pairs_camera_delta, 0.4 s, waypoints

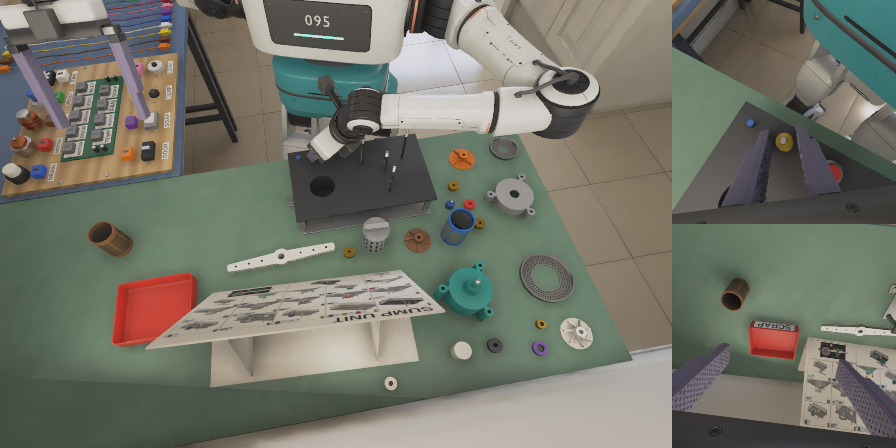R -399 -184 606, 8 82 57, 99 -12 2, 128. L -42 -173 845, -35 7 93, 68 -66 30, 30. Base. Camera 1572, -3 -44 -90

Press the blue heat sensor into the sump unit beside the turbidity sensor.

R: position x=+0 y=+0 z=+0 | L: position x=+9 y=-52 z=-119 rotation rx=-1.3 ry=-0.6 rz=-3.7 | base forward=+0 left=+0 turn_left=+0.0
